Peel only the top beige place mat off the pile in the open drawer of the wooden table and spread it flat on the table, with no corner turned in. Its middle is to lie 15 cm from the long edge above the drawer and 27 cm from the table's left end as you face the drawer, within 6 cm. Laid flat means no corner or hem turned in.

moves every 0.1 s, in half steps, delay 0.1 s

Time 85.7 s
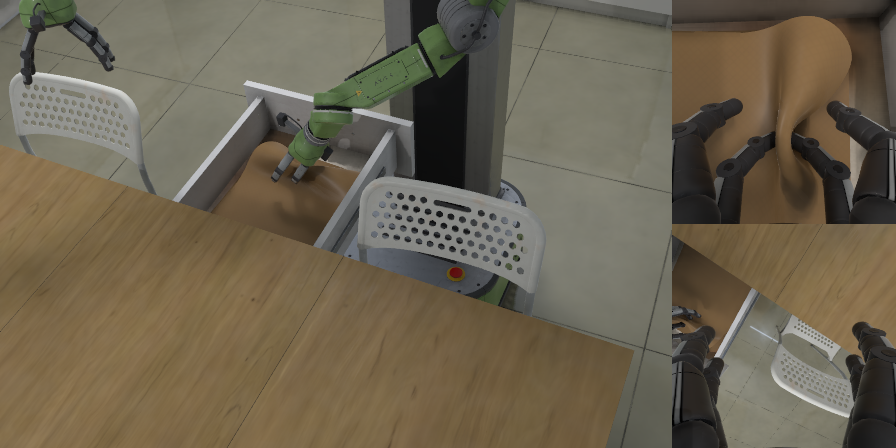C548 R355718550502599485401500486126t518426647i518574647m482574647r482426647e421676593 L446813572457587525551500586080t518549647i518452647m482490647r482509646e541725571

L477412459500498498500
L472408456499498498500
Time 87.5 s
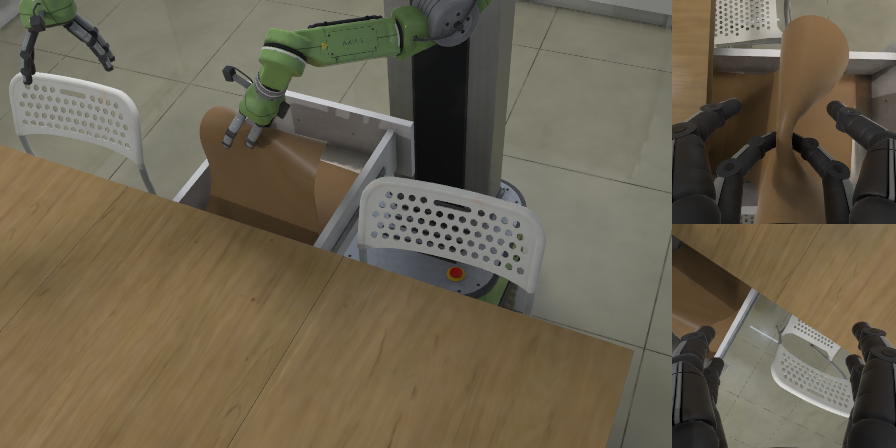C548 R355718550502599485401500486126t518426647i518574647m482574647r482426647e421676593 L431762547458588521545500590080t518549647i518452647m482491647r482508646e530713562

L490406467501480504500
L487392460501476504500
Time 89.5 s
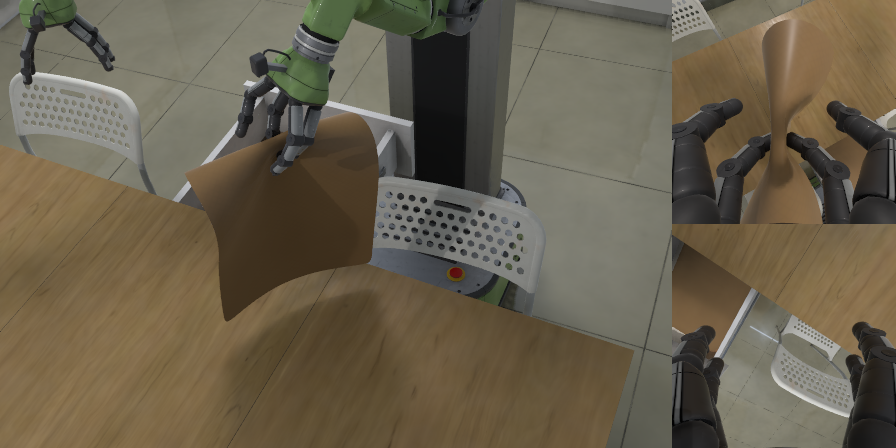C548 R355718550502599485401500486126t518426647i518574647m482574647r482426647e421677593 L462694455454582467440499580080t518549647i518452647m482491647r482508646e530685528

L606498430500478498500
L606500430500478498500
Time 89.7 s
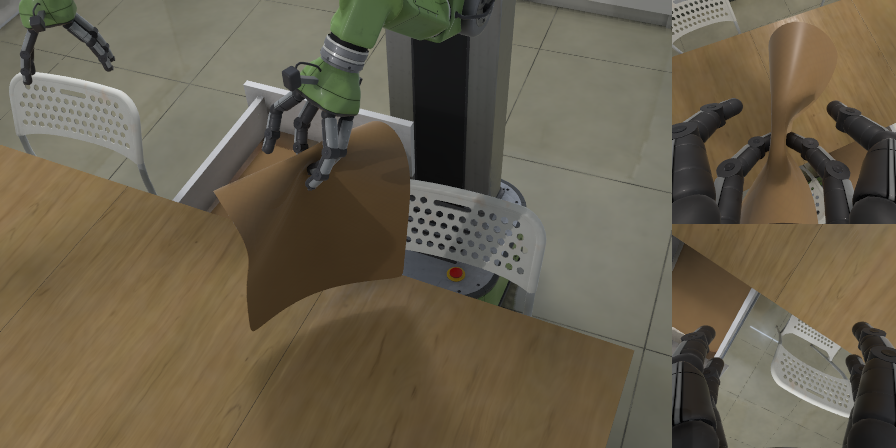C548 R355718550502599485401500486126t518426647i518574647m482574647r482426647e421677593 L471694449456582464435499576080t518549647i518452647m482491647r482508646e532685527

L606500430500478498500
Re499498498 L608500432501480496500e533494465
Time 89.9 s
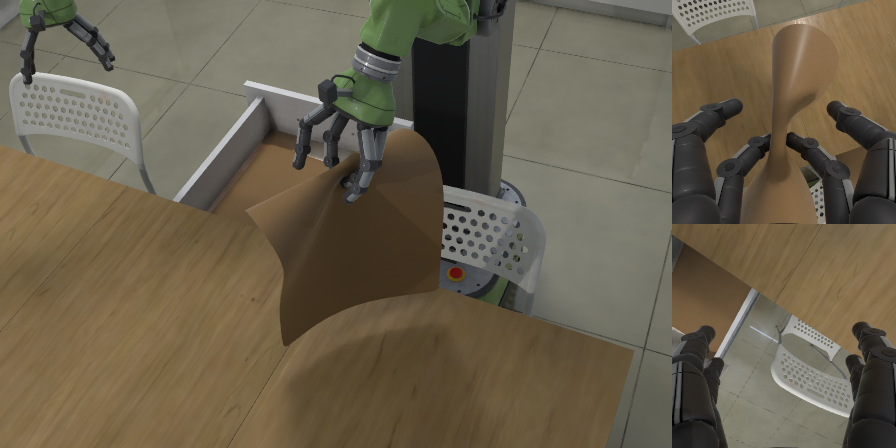C548 R356718550502599485401500486126t518426647i518574647m482574647r482426647e421677593 L482694441460583461429499570080t518549647i518452647m482491647r482508646e536684524

L610502433501480496500
L609502435500482498500
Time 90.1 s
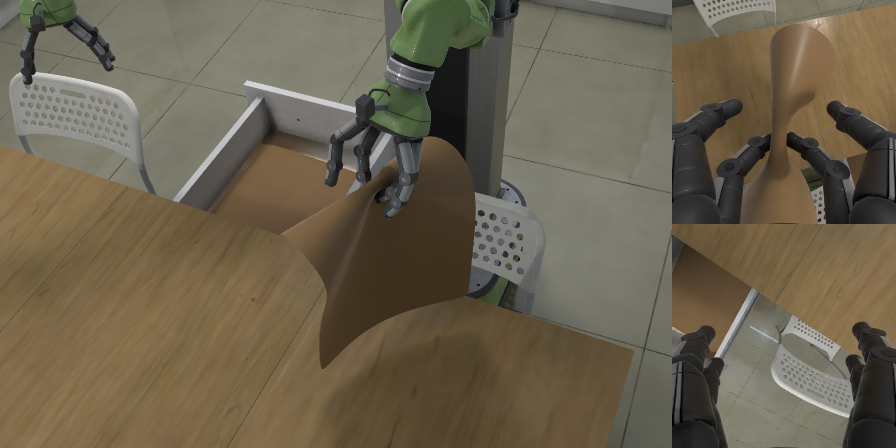C548 R356718550502599485401500486126t518426647i518574647m482574647r482426647e421677593 L494695433464583459424499565080t518549647i518452647m482491647r482508646e541683520

L611502437500484498500
L613504437500486498500
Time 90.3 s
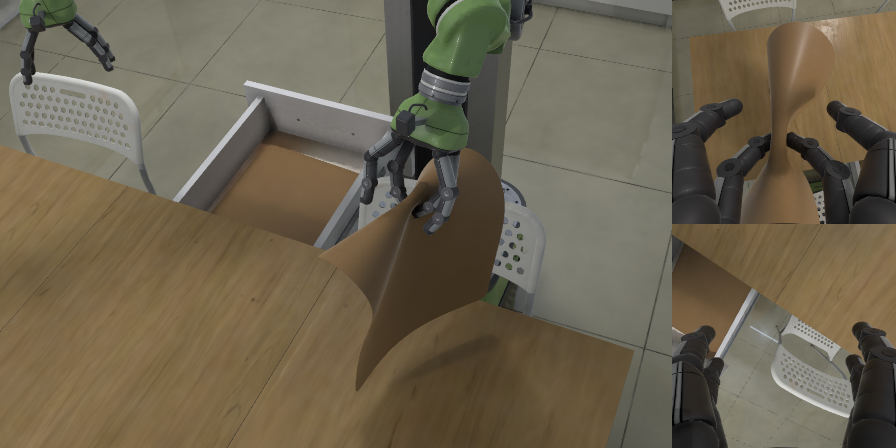C548 R355718550502599485401500486126t518426647i518574647m482574647r482426647e421677593 L506695425467584457420499559080t518549647i518452647m482491647r482508646e545682516

L612504439500488498500
L614506442500488498500
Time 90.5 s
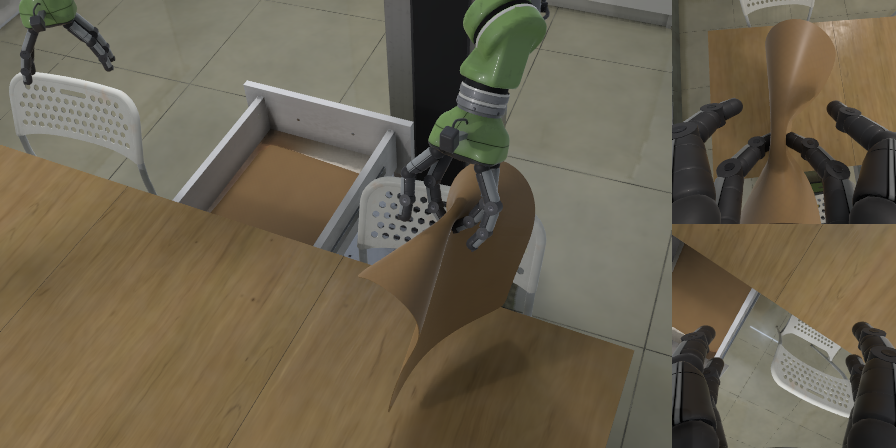C548 R356718550502599485401500486126t518426647i518574647m482574647r482426647e421677593 L521696416471585456416499554080t518549647i518452647m482491647r482508646e552678511

L615508444502490499500
L615508446502492499500
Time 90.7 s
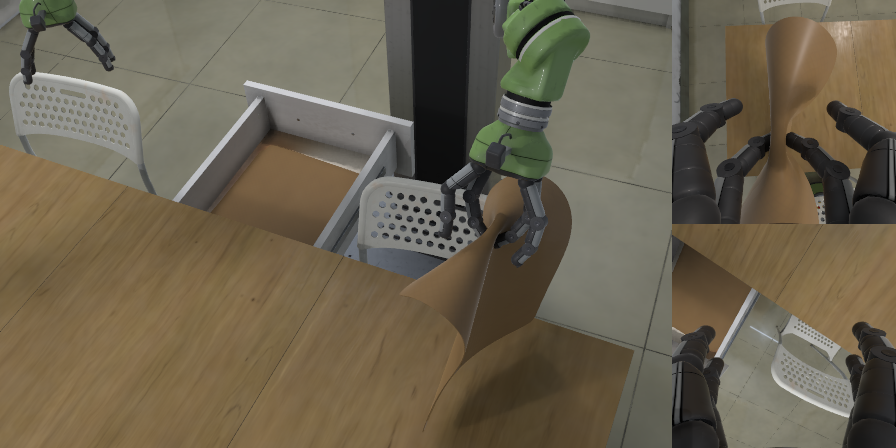C548 R356718550502599485401500486126t518426647i518574647m482574647r482426647e421677593 L530697411472585455414499552080t518549647i518452647m482491647r482508646e555676509

L608510449500492498500
L577528464500492498500
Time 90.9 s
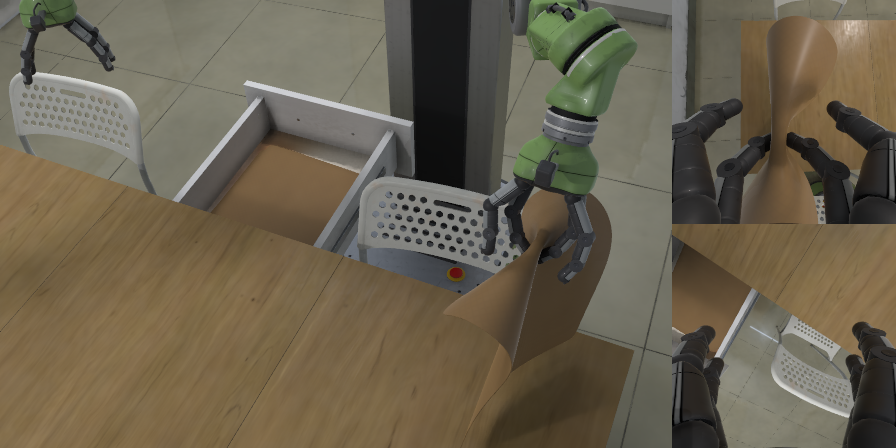C548 R356718550502599485401500486126t518426647i518574647m482574647r482426647e421677593 L543698405474586456413498549080t518549647i518452647m482491647r482508646e561672504

L534544486500494498500
L478554513
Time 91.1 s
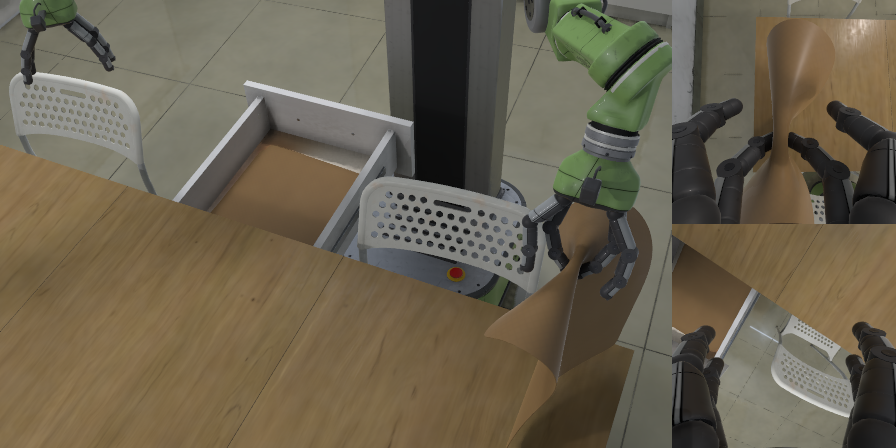C548 R356718550502599485401500486126t518426647i518574647m482574647r482426647e421677593 L552701400475587456412498547080t518549647i518452647m482491647r482508646e565669501

L433554537
L412556546
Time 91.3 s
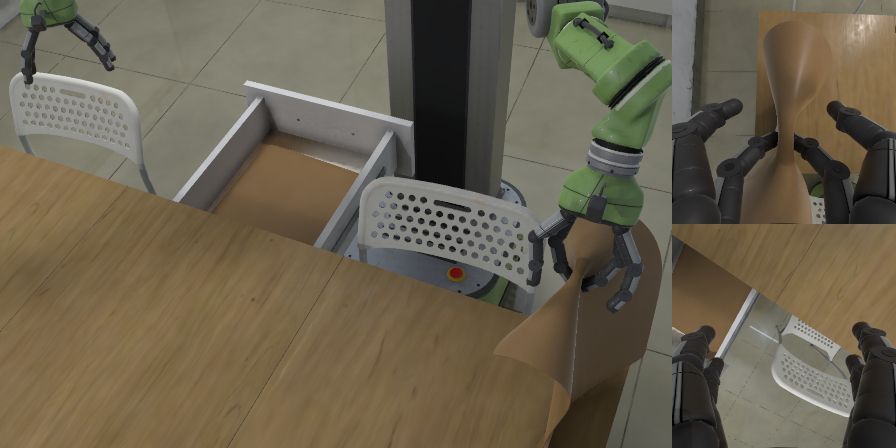C548 R356718550502599485401500486126t518426647i518574647m482574647r482426647e421677593 L551707400476587456411499546080t518549647i518452647m482491647r482508646e564673503

L412556546
L417558545
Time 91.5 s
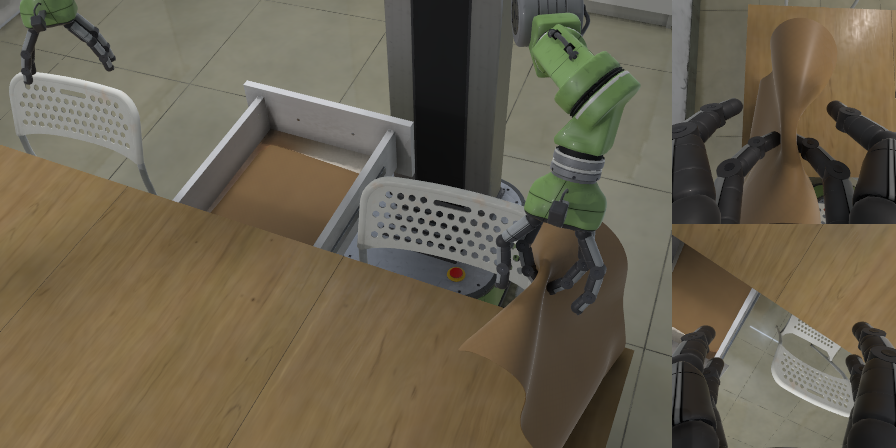C548 R356718550502599485401500486126t518426647i518574647m482574647r482426647e421677593 L542713405477587456411499545080t518549647i518452647m482491647r482508646e559680507

L419560544500500500500
L421562542
